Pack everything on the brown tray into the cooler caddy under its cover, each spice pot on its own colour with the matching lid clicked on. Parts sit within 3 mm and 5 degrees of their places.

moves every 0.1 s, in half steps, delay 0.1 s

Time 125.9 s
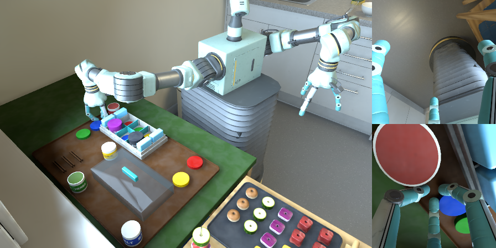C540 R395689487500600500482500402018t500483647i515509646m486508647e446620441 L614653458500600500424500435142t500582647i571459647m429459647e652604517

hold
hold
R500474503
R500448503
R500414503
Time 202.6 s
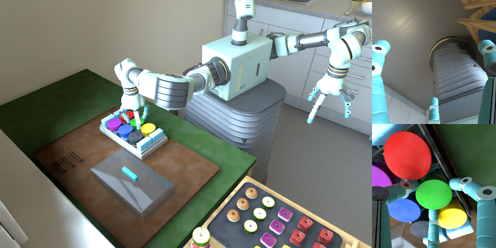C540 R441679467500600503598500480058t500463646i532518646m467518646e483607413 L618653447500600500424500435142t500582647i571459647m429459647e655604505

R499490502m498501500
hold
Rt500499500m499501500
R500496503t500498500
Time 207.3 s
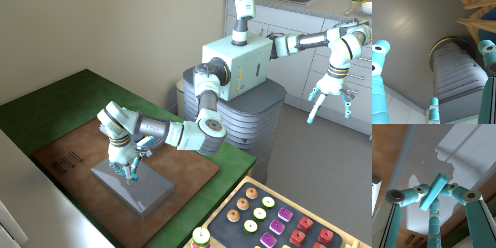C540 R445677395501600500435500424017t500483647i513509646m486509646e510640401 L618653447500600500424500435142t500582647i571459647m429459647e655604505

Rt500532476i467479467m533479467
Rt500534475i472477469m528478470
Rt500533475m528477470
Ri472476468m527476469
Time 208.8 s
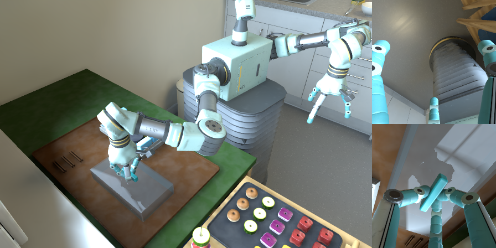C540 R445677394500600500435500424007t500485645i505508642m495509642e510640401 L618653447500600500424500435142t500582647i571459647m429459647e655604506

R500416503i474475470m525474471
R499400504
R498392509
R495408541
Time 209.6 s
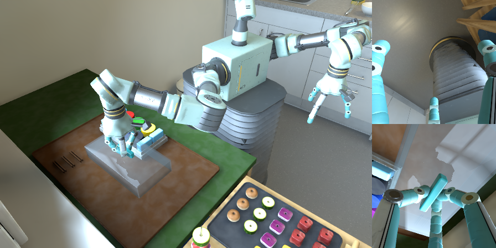C540 R443655403500600500435500424007t500485645i505508642m495508642e508619404 L618653447500600500424500435142t500582647i571459647m429459647e655604506

R481494640
R483496641
R483496641t500534473i476474472m523474473
R481496640
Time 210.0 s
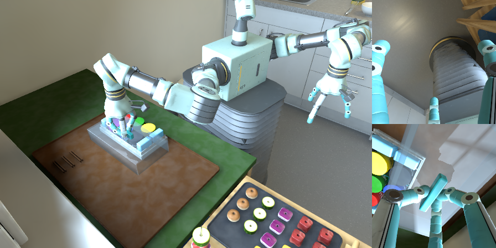C540 R440654424500600499435500424007t500485645i505508642m495508642e504613406 L618653447500600500424500435142t500582647i571459647m429459647e655604505

R481496640
R481498637
R483500631t500535473i477474473m522474474
R487508609
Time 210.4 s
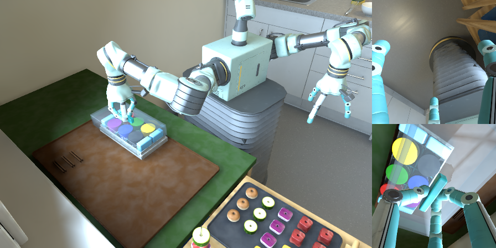C540 R437654445500600499435500424007t500484645i505508642m495508642e494608409 L618653447500600500424500435142t500582647i571459647m429459647e655604505

R490516582
R495514551
hold
Rt500535472i478474473m521473474
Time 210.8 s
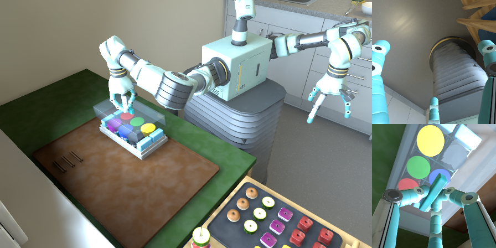C540 R434656459501600499435500424007t500484645i505508642m495508642e484606413 L618653447500600500424500435142t500582647i571459647m429459647e655604505

hold
hold
Ri479473474m520473475
hold
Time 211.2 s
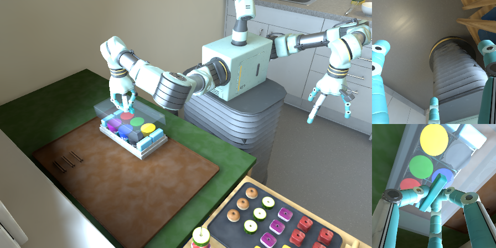C540 R434657460500600500435500424007t500484645i505507642m495507641e484607413 L618653447500600500424500435142t500582647i571459647m429459647e655604505

hold
hold
R499498502t500536472i479473475m519473476
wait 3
Ri481473475m518473476
hold
hold
R502504504499498502500
R505514504499496502500
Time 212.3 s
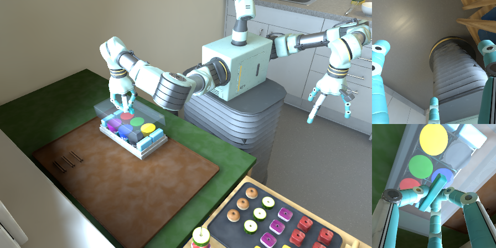C540 R434657460500600500435500424007t500484645i505507642m494507642e484607413 L618653447500600500424500435142t500582647i571459647m429459647e655604505

R505536504e502520491
R503554502t500537471m518473477e499532487
R502562504
R500560503
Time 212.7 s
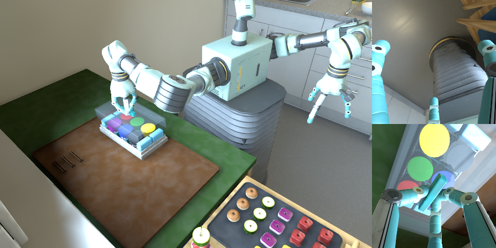C540 R435662460500600499436499423007t500484645i505507642m494507642e483609412 L618653447500600500424500435142t500582647i571459647m429459647e655604505

R500550503
R502540504
R502524504
hold
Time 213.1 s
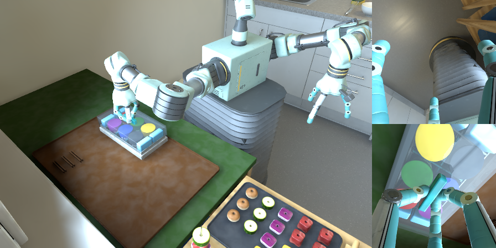C540 R435671460500600500436499423007t500484645i505507642m494507642e482615410 L618653447500600500424500436142t500582647i571459647m429459647e655604505

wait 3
R500498503t500521488i489484489m510485490
Rt500499500i499500500m501500500
Rt500498500i501501500m499501500
Rt500497500i502501500m498501500
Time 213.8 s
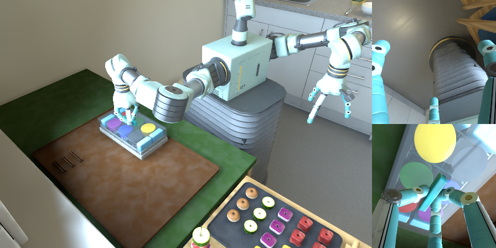C540 R435672460500600500436500423008t500483645i506507642m494507642e482616410 L618653447500600500424500435142t500582647i571459647m429459647e655604505

R500500503t500497500i503501500m497501500
Rt500494500i509503501m492503501
Rt500492501i514504503m488504503
Rt500490502i513504503m489503503
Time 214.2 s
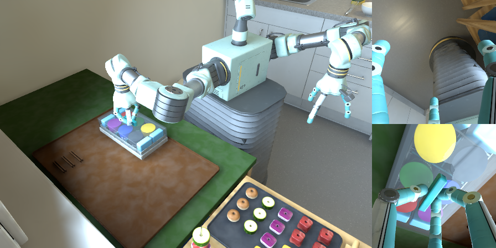C540 R435672460500600500436500423016t500480645i509510643m490509643e482616410 L618653447500600500424500435142t500582647i571459647m429459647e655604505

Rt500491503i508502503m492502503
Rt500492503
Rt500498501i500499500m500499500
Rt500506498i492495497m508495497
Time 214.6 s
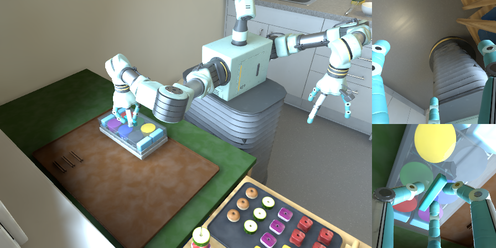C540 R435672460500600500436500423034t500473646i520513646m480512646e482616410 L618653447500600500424500435142t500582647i571459647m429459647e655604505

Rt500512496i485491493m515491493
Rt500512496
Rt500496502i509504503m491505503
Rt500492504i515507506m485507506
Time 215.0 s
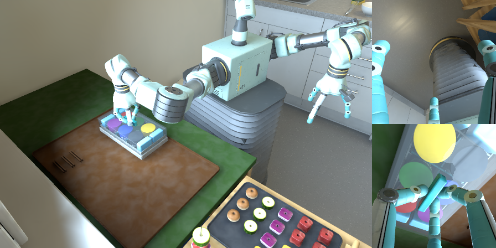C540 R435673460500600500436500423013t500481643i510508642m490507642e482616410 L618653447500600500424500435142t500582647i571459647m429459647e655604505

Rt500491504i517508506m483508506
Rt500492504i509504503m491504503
Rt500494502i506503502
hold
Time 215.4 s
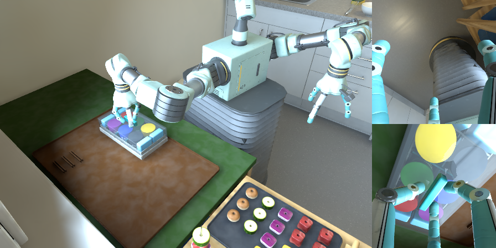C540 R435672460500600500436500423037t500474647i523513647m476513647e482616410 L618653447500600500424500435142t500582647i571459647m429459647e655604505

hold
hold
R499486502t500493501i506503501m495503501
R499466502501500498500t500492500i507504500m494504500
R500436503t500493500
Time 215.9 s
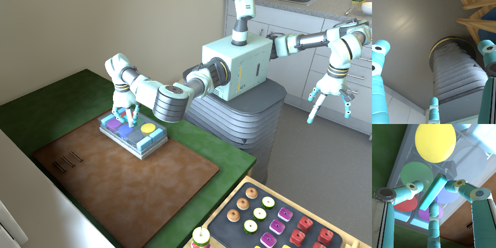C540 R435672460500600500436500423045t500469648i527515648m474515648e482616410 L618653447500600500424500435142t500582647i571459647m429459647e655604505

R504410505t500500499i500500499m500500499
R513400517t500503499i497499499m502499499
R520402527
R527422535
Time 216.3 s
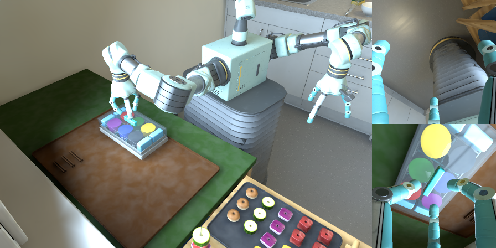C540 R436659461500600500436501423049t500468647i528516647m472516647e484609412 L618653447500600500424500435142t500582647i571459647m429459647e655604505

R527442535t500501500
R520466527t500501500
hold
hold
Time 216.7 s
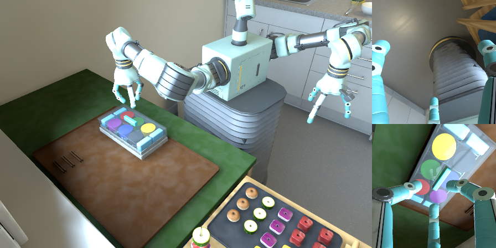C540 R439651465500600500436500423046t500469647i527516646m473516646e486601415 L618653447500600500424500435142t500582647i571459647m429459647e655604505

R502496504
hold
hold
hold
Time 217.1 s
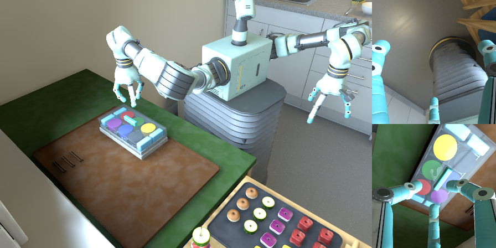C540 R440650466500600500436501423046t500469647i527516646m473516646e486600415 L618653447500600500424500435142t500582647i571459647m429459647e655604505

hold
hold
hold
hold
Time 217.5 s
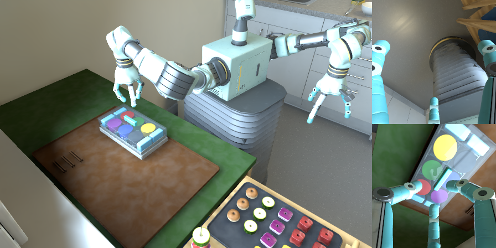C540 R440650466500600500436501423046t500469647i527516646m473516646e486600415 L618653447500600500424500435142t500582647i571459647m429459647e655604505

done
